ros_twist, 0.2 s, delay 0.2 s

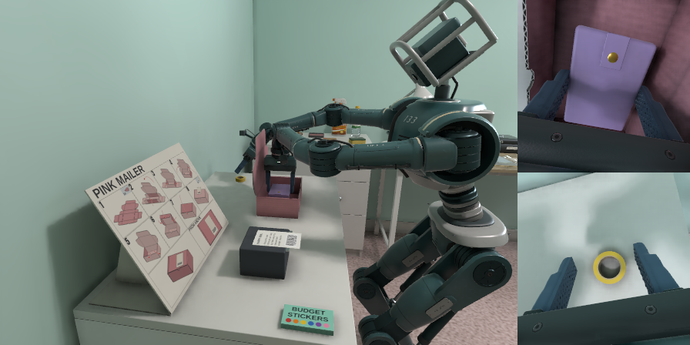R 716 -287 59, 60 2 -80, 1 -100 -1, 66. L 507 -50 62, -1 0 -100, 100 0 -1, 74. Base. Camera 379 1068 483, 17 -94 -30, -98 -18 -1

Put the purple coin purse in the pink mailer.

right_twist: {linear: {x: 0.000, y: 0.000, z: 0.000}, angular: {x: 0.00, y: 0.00, z: 0.00}}
right_gripper: {position: 0.066}
left_twist: {linear: {x: 0.002, y: -0.001, z: -0.028}, angular: {x: 0.01, y: 0.01, z: 0.00}}
left_gripper: {position: 0.086}
cmd_vel: {linear: {x: 0.000, y: 0.000}, angular: {z: 0.00}}
